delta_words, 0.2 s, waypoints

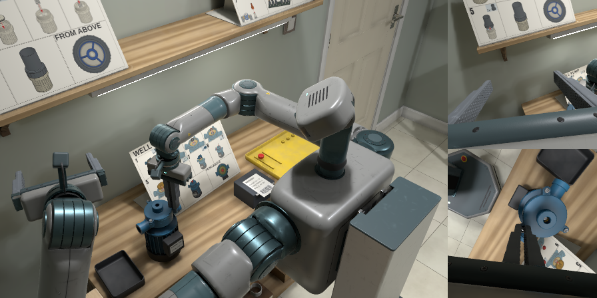R -174 930 926, 0 100 0, -90 0 43, 7. L -357 543 647, -44 28 85, 89 3 45, 128. Base. Camera 1939, -1 61 79, 100 1 0

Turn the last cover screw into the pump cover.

R right 1 cw 35 close 7 L right 0 B500500500
